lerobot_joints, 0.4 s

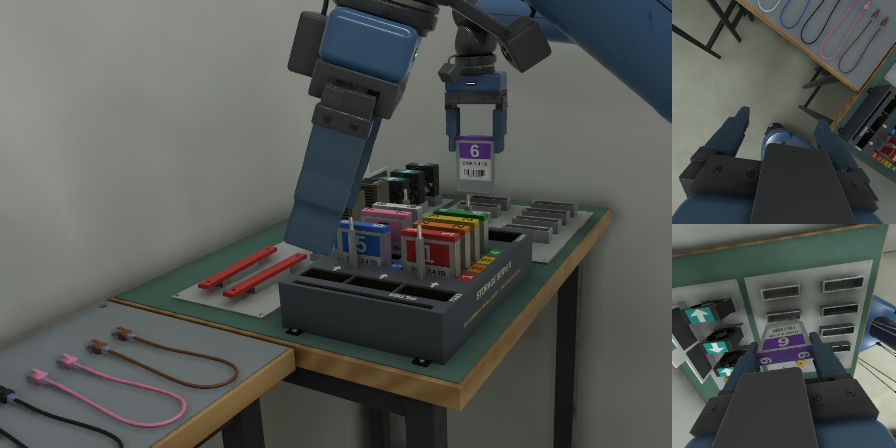R joints 16 36 60 0 -96 70, 621 -377 131, 0 -1 -100, -100 -6 0, 70. L joints 24 0 131 0 -111 0, 424 368 237, 31 14 -94, 41 -91 0, 94. Torso joints 830. Base. Camera 181 714 352, 54 -79 -29, -83 -55 -7
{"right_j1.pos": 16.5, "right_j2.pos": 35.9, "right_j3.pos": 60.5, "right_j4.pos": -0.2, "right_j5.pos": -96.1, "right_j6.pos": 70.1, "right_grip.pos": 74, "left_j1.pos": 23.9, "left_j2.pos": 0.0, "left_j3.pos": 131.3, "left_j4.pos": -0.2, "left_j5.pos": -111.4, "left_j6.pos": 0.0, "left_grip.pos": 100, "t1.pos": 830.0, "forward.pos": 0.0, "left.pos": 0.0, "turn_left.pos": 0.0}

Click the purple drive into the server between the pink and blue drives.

{"right_j1.pos": 9.6, "right_j2.pos": 33.8, "right_j3.pos": 74.4, "right_j4.pos": 0.0, "right_j5.pos": -108.1, "right_j6.pos": 44.3, "right_grip.pos": 64, "left_j1.pos": 23.9, "left_j2.pos": -0.1, "left_j3.pos": 131.4, "left_j4.pos": -0.2, "left_j5.pos": -111.3, "left_j6.pos": 0.0, "left_grip.pos": 100, "t1.pos": 830.1, "forward.pos": 0.0, "left.pos": 0.0, "turn_left.pos": 0.0}
